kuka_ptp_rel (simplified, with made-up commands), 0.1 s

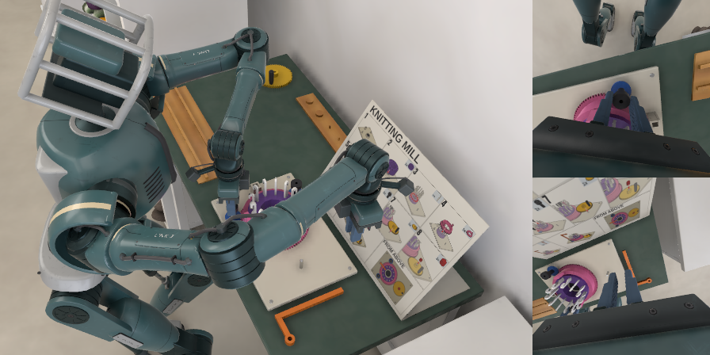R joints 119 28 -114 75 -63 88 27, 537 -170 222, 0 0 -100, 25 -97 0, 14. L joints 96 21 -99 128 -90 81 -78, 284 32 69, 0 0 -100, 7 100 0, 29. Torso joints 322. Base. Camera 334 -840 1143, 3 67 -74, 100 -4 0

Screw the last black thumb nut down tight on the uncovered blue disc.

L: PTP_REL {A1 -0.17, A2 0.04, A3 0.15, A4 0.03, A5 -0.09, A6 0.15, A7 -11.81}
L: GRIP(0.2)
